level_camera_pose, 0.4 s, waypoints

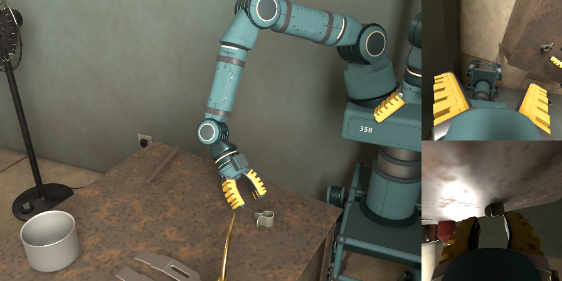R 85 700 882, 46 62 -64, 82 0 58, 43. L 402 447 796, 0 100 0, -92 0 39, 87. Camera 750, -1 51 86, 100 2 0
R521675471546562436582500558043 L600612449500600500408500539087

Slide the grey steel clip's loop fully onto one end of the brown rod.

R524682467544562435583500556022
